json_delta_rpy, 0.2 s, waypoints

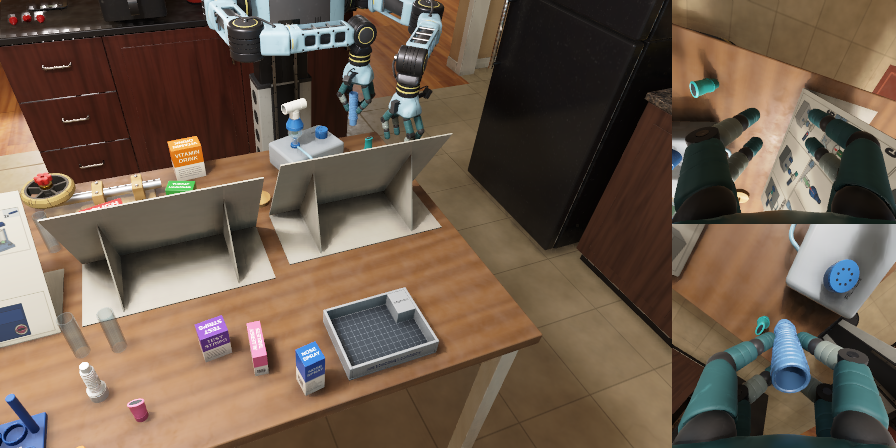R 394 70 1022, 0 0 -100, -75 -66 0, 18, tips 19 -15 130, 19 20 131, -19 3 129, -19 -7 129. L 580 117 1009, 0 -1 -100, 97 24 0, 50, tips 18 33 131, 19 -33 131, -19 -33 131, -19 33 131. Base. Camera 1576 -543 1731, -68 32 -66, 40 91 3

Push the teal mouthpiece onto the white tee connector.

{"right": {"position": {"x": 31.2, "y": -48.0, "z": 44.5}, "rotation": {"roll": -0.4, "pitch": 0.1, "yaw": 0.0}, "grip": 0.03, "thumb": {"thumb_x": 0.0, "thumb_y": 14.8, "thumb_z": -6.4}, "index": {"index_x": 0.0, "index_y": -25.1, "index_z": -10.8}, "middle": {"middle_x": 0.0, "middle_y": -19.3, "middle_z": -11.5}, "ring": {"ring_x": 0.0, "ring_y": 20.3, "ring_z": -11.6}}, "left": {"position": {"x": -35.8, "y": -7.6, "z": -6.5}, "rotation": {"roll": 0.4, "pitch": -0.2, "yaw": -0.7}, "grip": 0.45, "thumb": {"thumb_x": 0.0, "thumb_y": 0.2, "thumb_z": 0.0}, "index": {"index_x": 0.0, "index_y": -0.4, "index_z": 0.0}, "middle": {"middle_x": 0.0, "middle_y": -0.4, "middle_z": 0.0}, "ring": {"ring_x": 0.0, "ring_y": 0.4, "ring_z": 0.0}}, "base": {"forward": 0.0, "left": 0.1, "turn_left": 0.0}}
